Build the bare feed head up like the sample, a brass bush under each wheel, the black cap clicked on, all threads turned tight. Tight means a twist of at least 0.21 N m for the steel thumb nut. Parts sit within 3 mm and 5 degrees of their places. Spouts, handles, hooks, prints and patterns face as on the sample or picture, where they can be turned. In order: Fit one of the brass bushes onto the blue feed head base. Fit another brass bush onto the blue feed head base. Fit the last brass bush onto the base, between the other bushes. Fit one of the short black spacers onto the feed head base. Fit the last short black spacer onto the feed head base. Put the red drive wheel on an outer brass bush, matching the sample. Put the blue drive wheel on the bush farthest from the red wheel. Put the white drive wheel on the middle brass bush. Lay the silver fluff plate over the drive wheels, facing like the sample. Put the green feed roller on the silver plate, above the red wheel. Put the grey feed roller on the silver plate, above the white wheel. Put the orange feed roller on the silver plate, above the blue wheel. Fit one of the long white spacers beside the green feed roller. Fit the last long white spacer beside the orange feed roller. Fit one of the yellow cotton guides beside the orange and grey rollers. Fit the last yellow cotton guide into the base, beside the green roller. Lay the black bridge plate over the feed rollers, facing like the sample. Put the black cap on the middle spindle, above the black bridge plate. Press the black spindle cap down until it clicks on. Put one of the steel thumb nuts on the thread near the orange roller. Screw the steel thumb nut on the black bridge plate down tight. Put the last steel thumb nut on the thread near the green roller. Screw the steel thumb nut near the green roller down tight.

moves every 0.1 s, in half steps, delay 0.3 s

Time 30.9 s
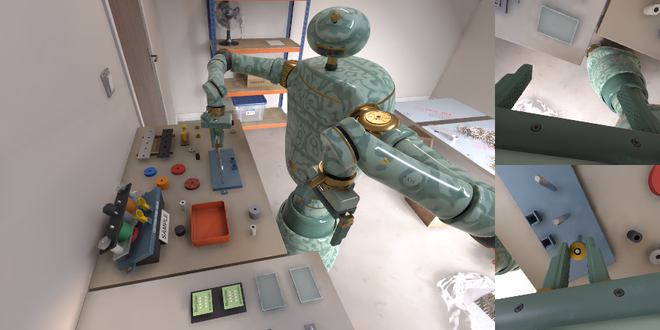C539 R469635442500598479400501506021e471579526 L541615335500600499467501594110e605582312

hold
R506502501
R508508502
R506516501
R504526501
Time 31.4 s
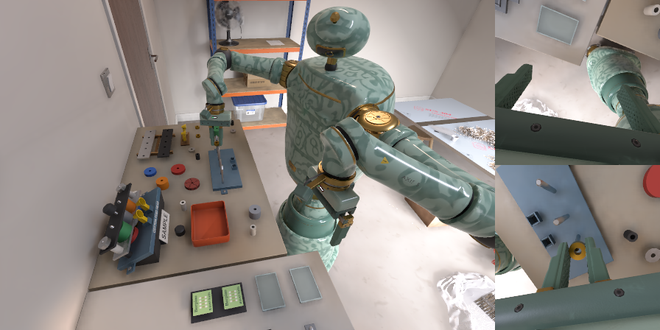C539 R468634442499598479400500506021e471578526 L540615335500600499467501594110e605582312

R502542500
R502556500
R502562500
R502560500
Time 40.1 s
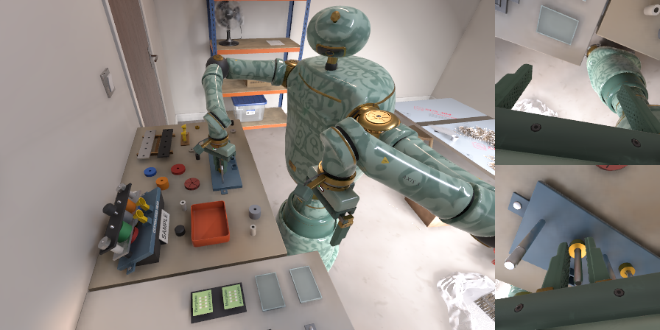C539 R474653421500600500417500555021e468579491 L540616335500600499467501594110e605582312

hold
R502504502500500500510
hold
hold
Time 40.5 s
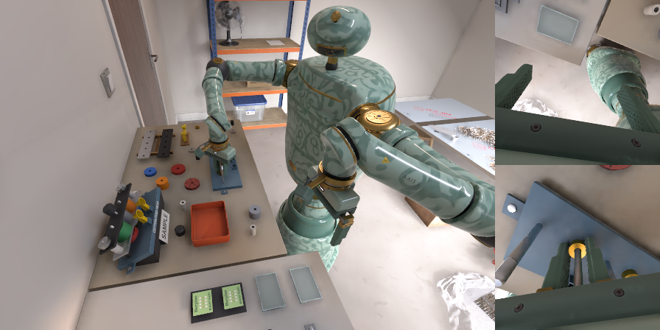C539 R473654421500600500417500555021e468579491 L541615335500600499467501594110e605582312

hold
R500498500
R500478500
R500454500
R500430500
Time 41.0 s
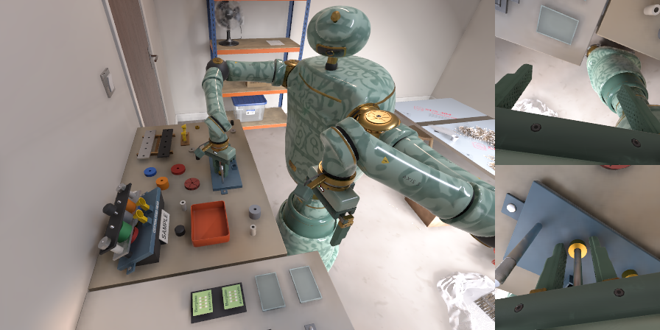C539 R473654421500600499417500555031e467579491 L540616335500600499467501594110e605582312

R500416500502498500500
R499410504505490497500
R497412512509482494503
R489422532511474494500
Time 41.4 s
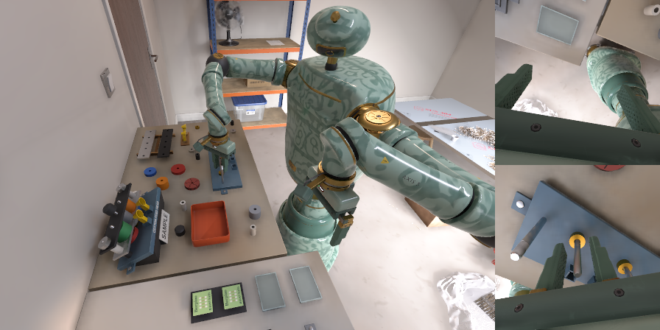C539 R473643421500600500416500555031e469571492 L540615335500600499467501594110e605582312

R480436555514468493500
R472466574516466493500
R467494585516466493504
R466512591515466495500
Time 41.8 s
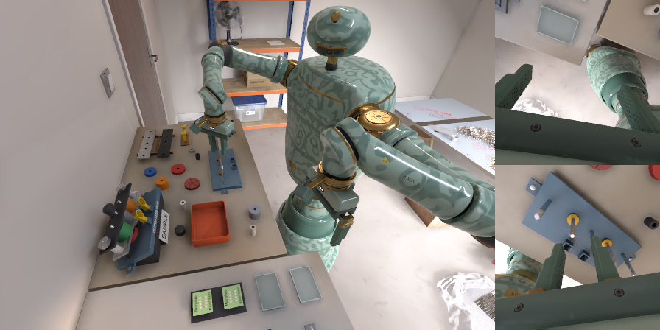C539 R472626426503600506409500541034e471561496 L540616335500600500467501594110e605582312

R464520592517466497500
R464524591519466498500
R464526591519466498504
R464524591516466499500
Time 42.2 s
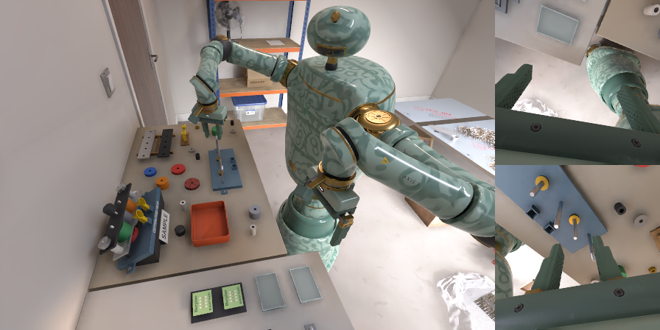C539 R465625444503598518401500517038e470563507 L540616335500600500467501594110e605582312

R464524591516466501500
R463524588516466501500e506530557
R463522588516466503500e509534555
R463522586517468506500e512536558
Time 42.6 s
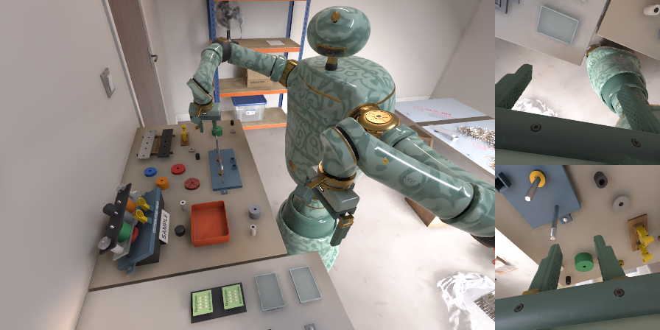C539 R457630463498595530400500492042e470568519 L540616335500600500467501594110e605582312

R461522586517468506503e516536559
R461522586515466505500e522538562
R461520586515466507500
R461522586515466507500
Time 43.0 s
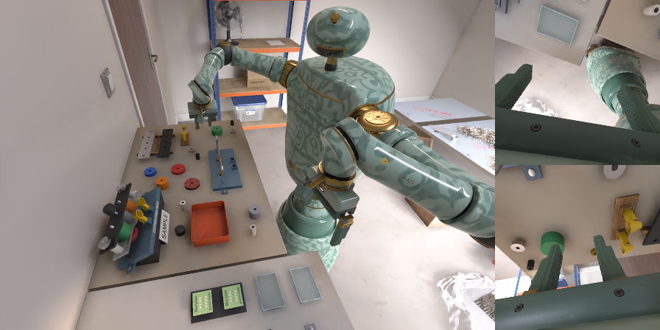C539 R448635481487591539405500468042e473576532 L540616335500600500467501594110e605582312

R462524584514466509500
R465530578510470508500
R468536571509476508500
R477538550505486505500
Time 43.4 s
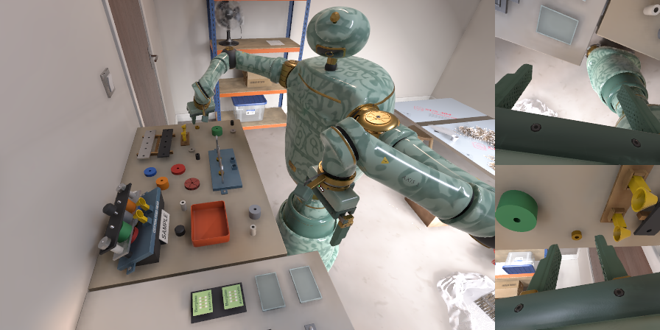C539 R439640500472586543417500445045e480584546 L540615335500600500467501594110e605582312

R488536528
R496522509
R500508502
R502500500500500500500
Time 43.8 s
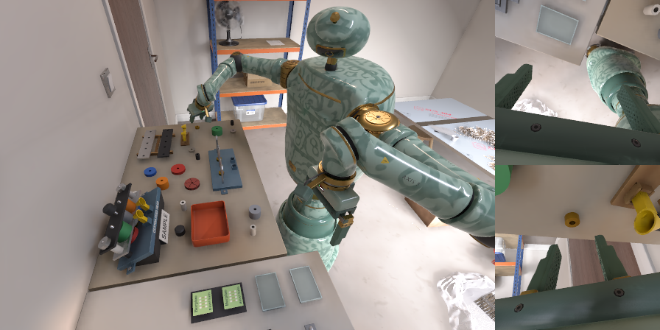C539 R433647513462582543425500433045e486590554 L540615335500600499467501594110e605582312

hold
R500502500500500500490
R502512498
R504522499500500500492
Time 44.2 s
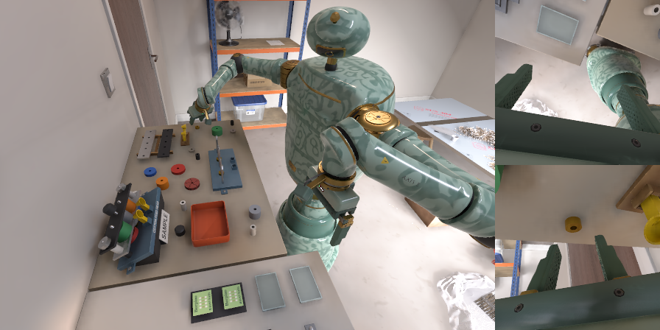C539 R433649514462582543425500433045e486591554 L540615335500600499467501594110e605582312

R504526499
R502524498
R500518500
R500512500
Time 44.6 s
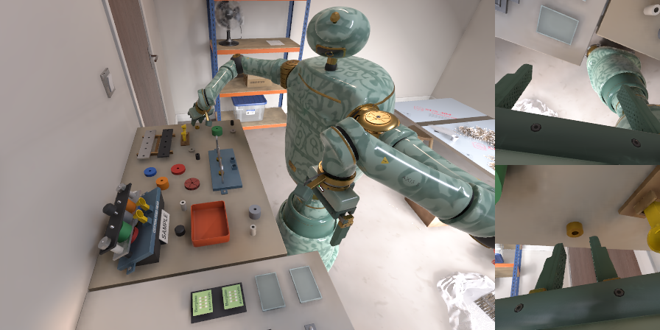C539 R433653513462582543425500433032e486592553 L540615335500600499467501594110e605582312

hold
hold
R502500500498500500483
hold
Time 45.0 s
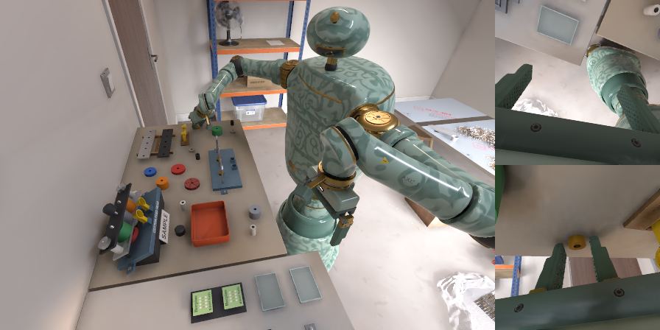C539 R433656513462582543425500434032e486593553 L540615335500600499467501594110e605582312

R500498500500500500500
R500498500
R500496498
R503478495500496500492
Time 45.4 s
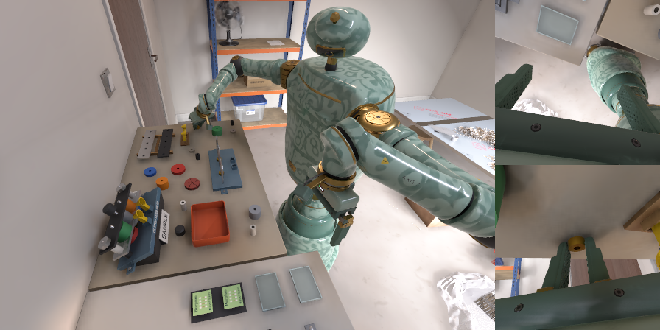C539 R434656513462582542425500433021e486593553 L540615335500600499467501594110e605582312

R507458485500490500500
R519448459500484500500
R529448433500480500500
R534454415500476500500
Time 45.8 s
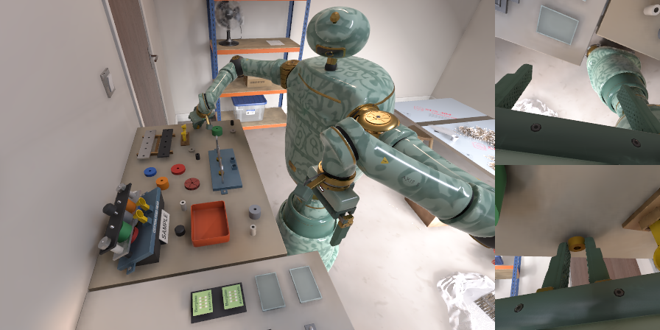C539 R434653512461582542427500432021e486592553 L540615335500600499467501594110e605582312

R538460410500474500500
R540464408500474500500e465472454
R542466409500474500500
R542468409500474498500
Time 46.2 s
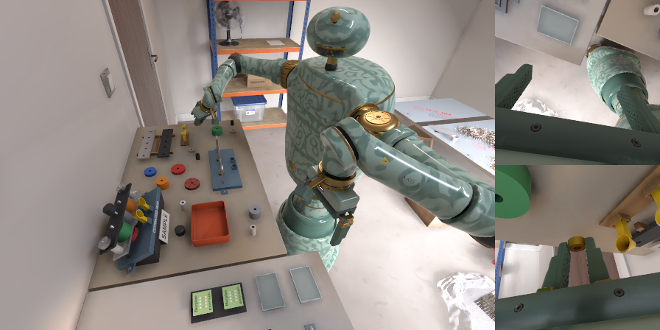C539 R440643498454582535439500421021e481588547 L540616335500600499467501594110e605582312

R540468408498474498500
R540466408498474500500
R542466409498474500500
R542466409500474500500
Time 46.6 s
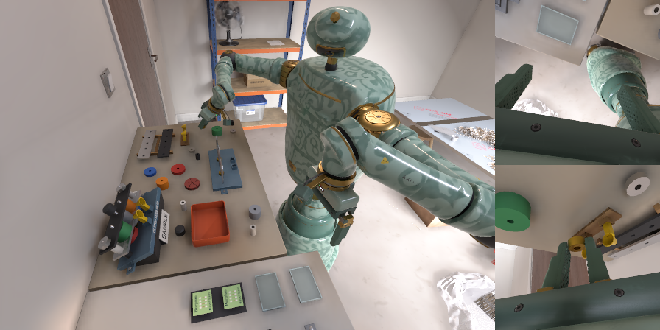C539 R449636478449582526455500411021e474582534 L540616335500600499467501594110e605582312

R541466406500476500500
R540466408498476500500e489474418
R540468408498474500500e492484423
R541476413498476500500e496488421
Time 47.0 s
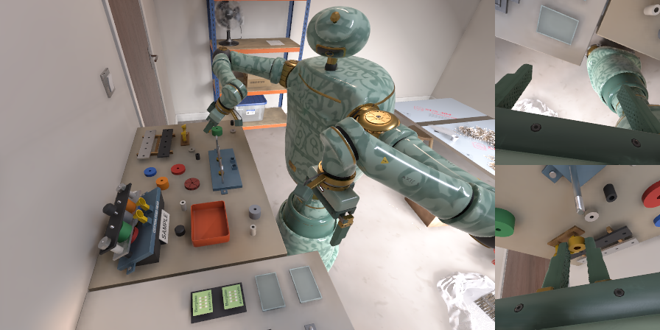C539 R458629458445582516473500404021e469574517 L540616335500600499467501594110e605582312

R538488420500480500500e500490422
R527504440500488500500e500500443
R518518465e497516465
R507518487e497518485
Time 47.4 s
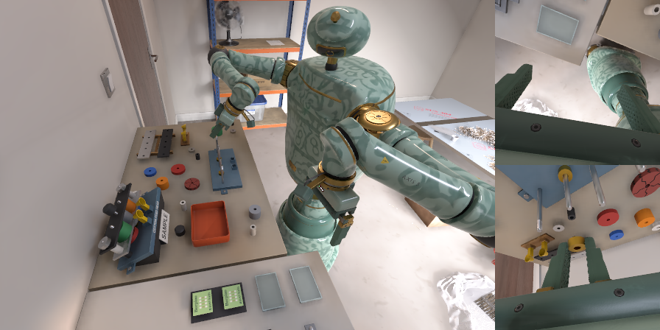C539 R467623439443582506490500400021e468571500 L540615335500600499467501594110e605582312

R502512498e499510496
hold
R502502500
R500502500
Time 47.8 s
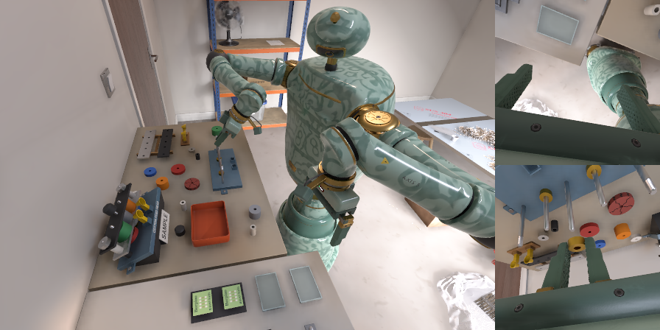C539 R470626432443582504494500400021e468573494 L540615335500600499467501594110e605582312

hold
hold
hold
R503506505
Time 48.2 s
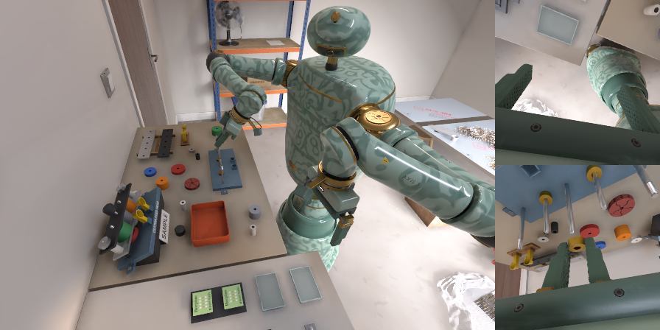C539 R470627432443582504494500400021e468574494 L540616335500600499467501594110e605582312

R505514507
R503518507
R502522502
R502536500
R502550500
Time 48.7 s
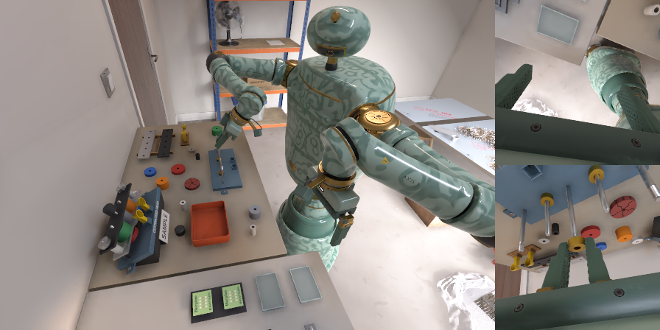C539 R471629433443582504494500400021e467575495 L540616335500600499467501594110e605582312

R502560500
R502564502
R502562500e500562502
R502558500500498500500
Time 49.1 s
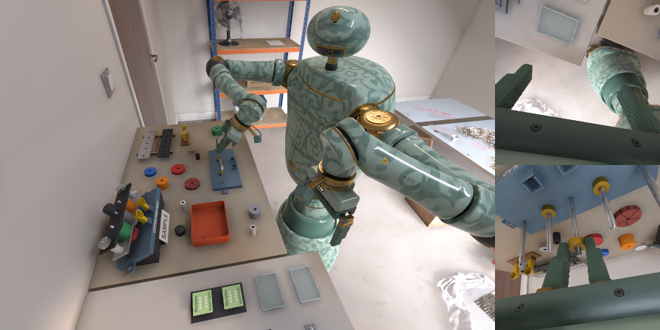C539 R471637433443582504494500400021e467583494 L540616335500600499467501594110e605582312

R502544502
R502526500
R502512500
hold
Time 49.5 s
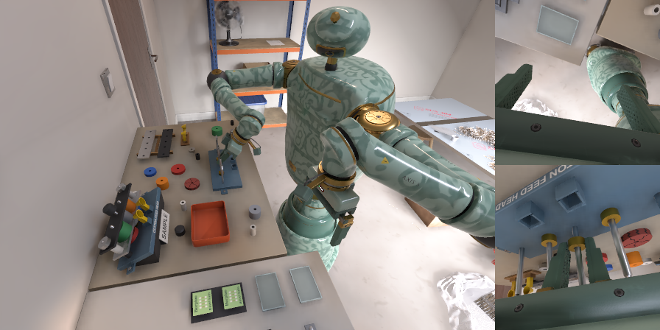C539 R470651433443582503494500400021e467594494 L540616335500600499467501594110e605582312

hold
R502500502500500500510
hold
hold
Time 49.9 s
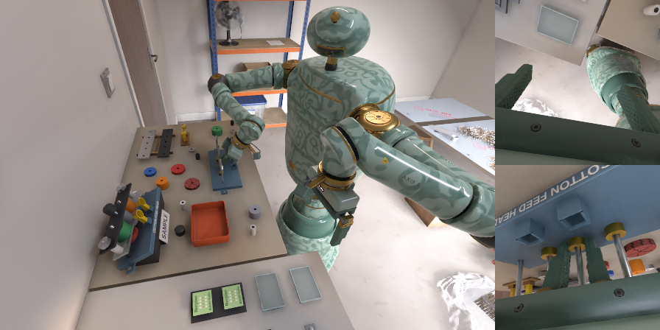C539 R470653433443582503494500400021e467595494 L540615335500600499467501594110e605582312

hold
R500486500
R500466500
R500444500
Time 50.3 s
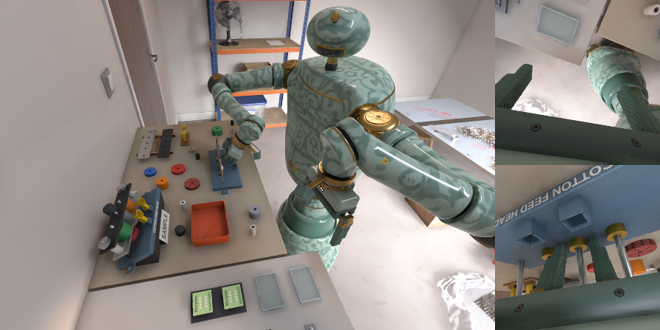C539 R471653433443582503494500400031e467595494 L540615335500600499467501594110e605582312

R500426500
R500418500500502500500
R500418500500504498500
R491440506498512498503e502452511
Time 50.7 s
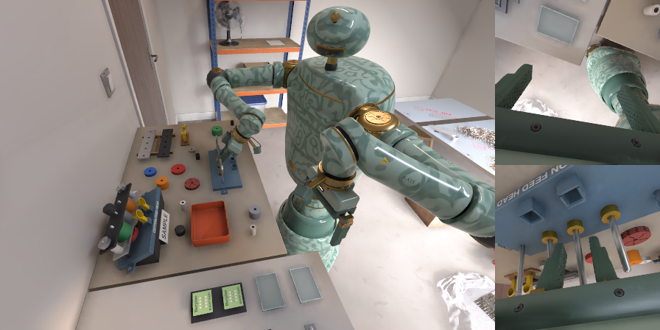C539 R471642433443582503494500400031e467586494 L540616335500600499467501594110e605582312

R474474517499524496500
R464502525499532494503
R462514527499534494500
R464518525499536496503
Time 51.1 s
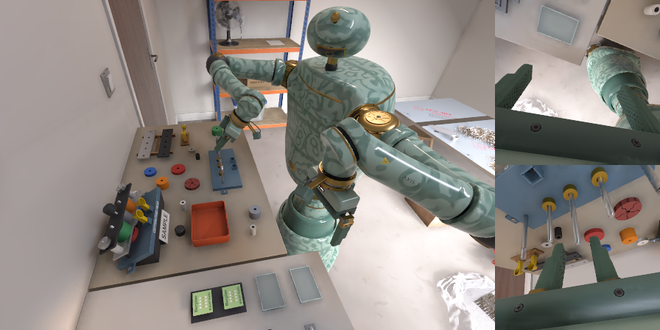C539 R468630435445583508485499401034e467575496 L541616335500600499467501594110e605583312

R464520525499536496500
R464520525497536495500
R466522525497534495500
R466522523497534495500
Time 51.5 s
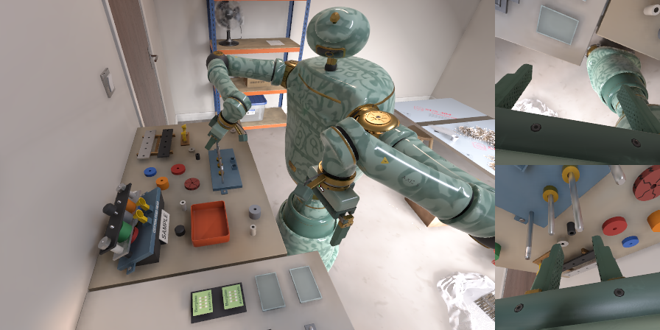C539 R460634440452585521460500408038e467575498 L540615335500600499467501594110e605583312

R467522522497534495500
R467524522497534495503
R466526523497532497500e498524510
R469528520497524497500
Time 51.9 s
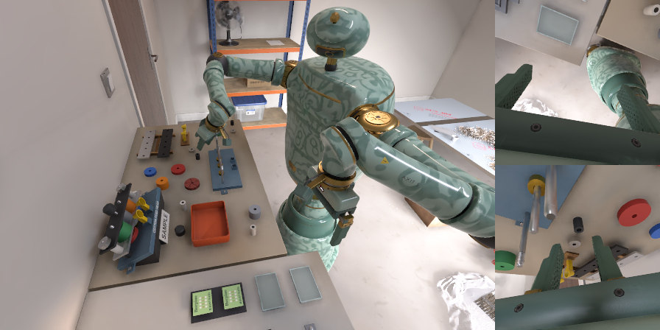C539 R452639445462588530438500422038e467577500 L540615335500600499467501594110e605583312

R474530517
R481522510
R493510505
hold
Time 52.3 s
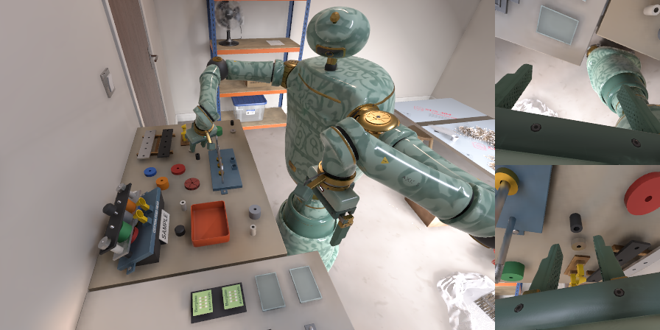C539 R446645449470589534425500434041e466583502 L540615335500600499467501594110e605582312

hold
hold
R502514502500500500490
R503530503500500500487
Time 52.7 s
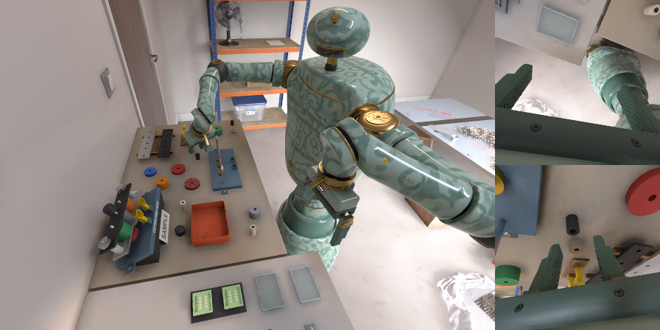C539 R445646450470589534425500433041e466584502 L540615335500600499467501594110e605582312

R503536503
R504534501
R502524500
R502514500
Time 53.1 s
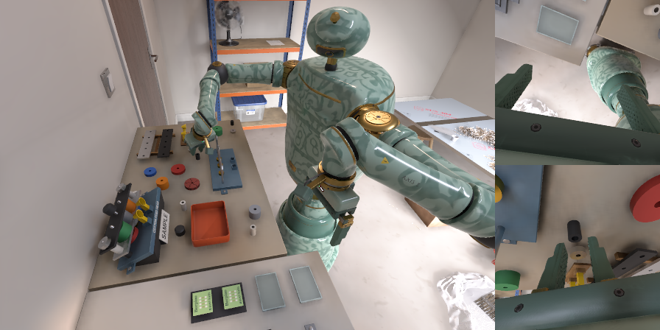C539 R445651450470589534425500434028e466587502 L540616335500600499467501594110e605582312

R500506500
hold
hold
R502498500500500502483
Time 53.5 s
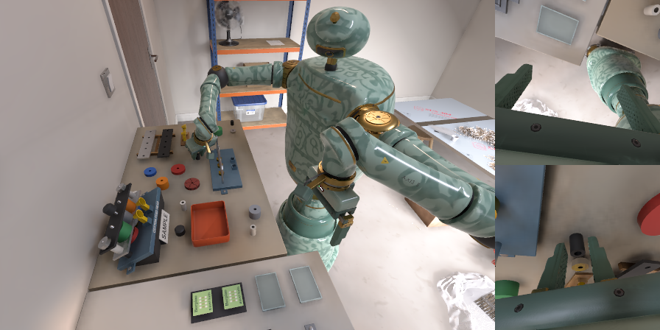C539 R445655450470589534425500433028e466590502 L540615335500600499467501594110e605582312

hold
R500500500500500500500
hold
R502496500
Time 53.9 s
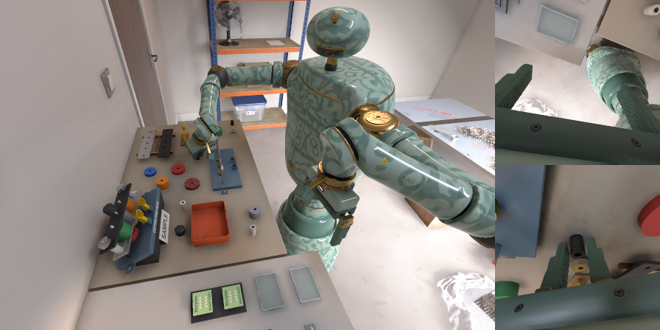C539 R445655450469589534425499433017e466590502 L540616335500600499467501594110e605582312

R505480495500502500493
R511460486500506500500
R526448463500508500500
R543444444500510500500
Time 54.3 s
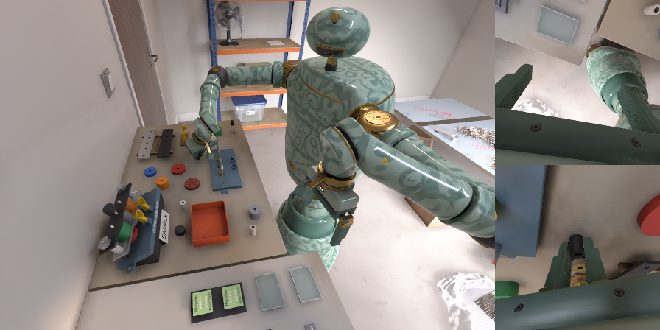C539 R446654449470589534425500434017e466589502 L540616335500600499467501594110e605583312

R551444433500512500500
R552444429500514500500
R552446429500514500500
R552446429500514500500
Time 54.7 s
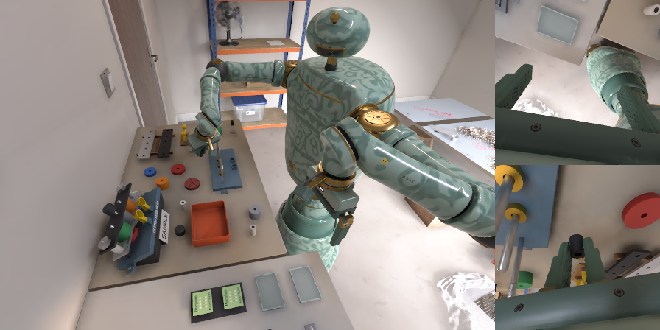C539 R454642439472589536420500439017e468578490 L540616335500600499467501594110e605582312

R554446430498514500500
R554446430498512500500
R552450431500512500500e544468430
R549460435500512500500
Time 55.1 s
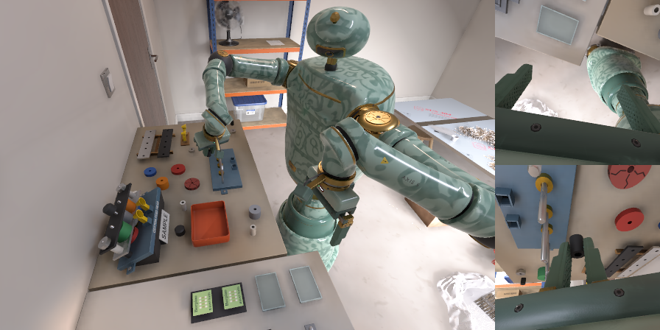C539 R465631424476589539414500448017e474567473 L540616335500600499467501594110e605582312

R534490454
R520518476
R506522491
R500514498
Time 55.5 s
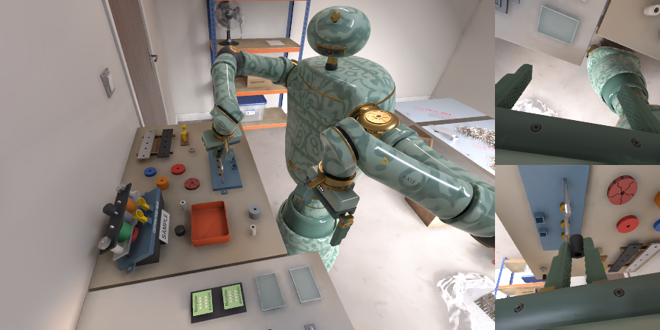C539 R475624410479589541411500455017e483562460 L541616335500600499467501594110e605582312

hold
R502502502
hold
R500500502500502500500
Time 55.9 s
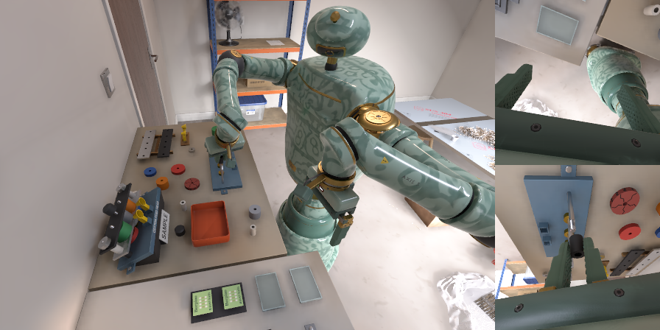C539 R476627409479589540411500455017e483564458 L540616335500600499467501594110e605582312

hold
hold
R504508501
R506516501
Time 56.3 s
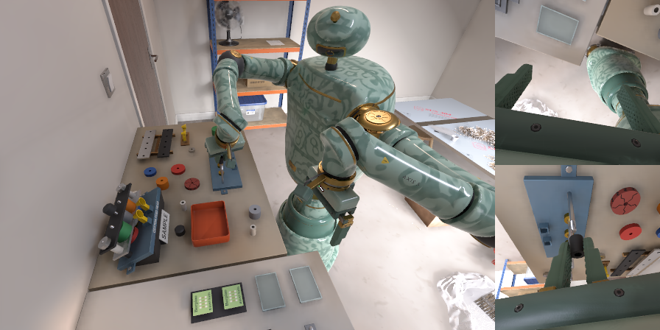C539 R476627409480589540410500456017e483564458 L540616335500600499467501594110e605582312

R504520501
R502520500
R500530500
R500544500
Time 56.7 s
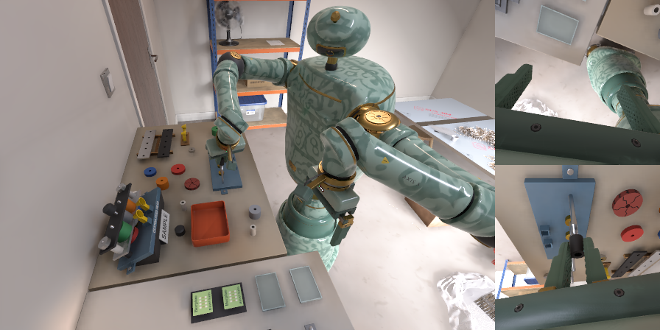C539 R476630409480589540410500455017e483566458 L540616335500600499467501594110e605582312

R500556500
R502560500
R502560502
R502556502
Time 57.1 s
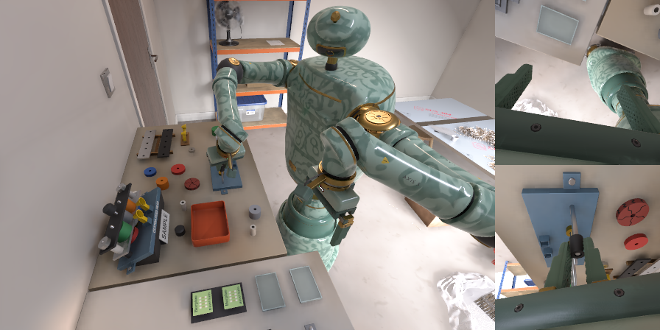C539 R476639409480589541410500456017e482572457 L540616335500600499467501594110e605582312

R500542500
R500524500
R502510500
hold
